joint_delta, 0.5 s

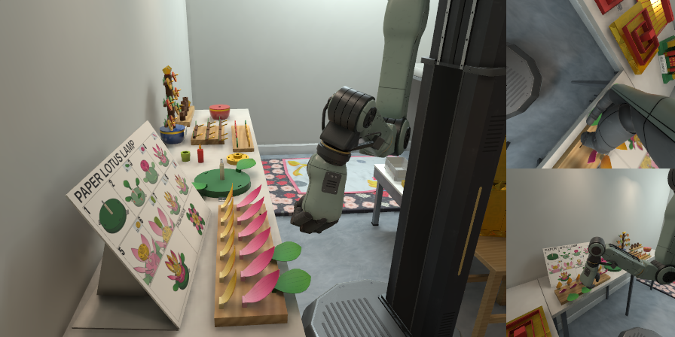R joints -46 -2 121 -16 -108 -50, 377 194 102, 24 -64 -73, 19 77 -61, 7, tips 19 37 149, 21 75 151, 8 52 89, -13 49 79. Torso joints 650. Base. Camera 624 878 517, -18 -91 -38, -98 19 0

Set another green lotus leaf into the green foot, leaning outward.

R359525407470578112501t501500500i500500500m500500500r500500500
